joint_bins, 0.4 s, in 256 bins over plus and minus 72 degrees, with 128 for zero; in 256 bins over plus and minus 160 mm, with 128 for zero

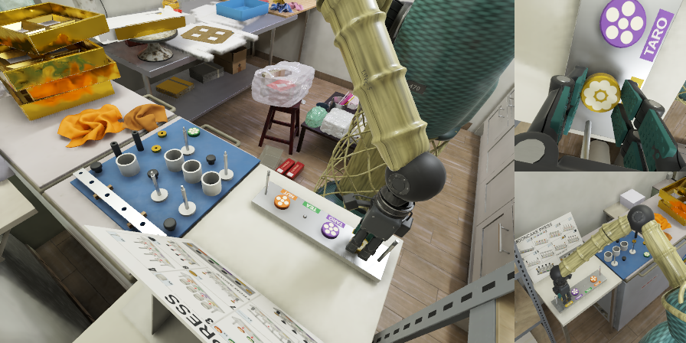R joints 118 5 47 98 -60 -52 -24, 692 110 50, 0 -1 -100, -100 -10 1, 40. Torso joints 698. Camera 1092 81 567, -56 -42 -72, -65 76 7

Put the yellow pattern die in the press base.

127 127 127 128 127 129 128 3 128
